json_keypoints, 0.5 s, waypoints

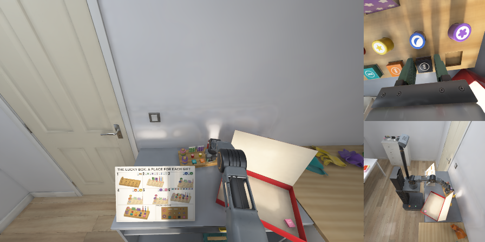R 683 -51 50, 17 2 -98, 17 -99 1, 42. Base. Camera 30 167 808, 85 1 -53, 1 -100 0
{"arm": {"points": [661.8, -53.6, 167.8, 677.4, -20.2, 49.4, 688.0, -81.2, 49.8]}, "base": [0.0, 0.0, 0.000]}

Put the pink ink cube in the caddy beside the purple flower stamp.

{"arm": {"points": [659.8, -54.6, 185.5, 675.6, -22.6, 67.2, 685.7, -80.7, 67.5]}, "base": [0.1, 0.0, 0.000]}
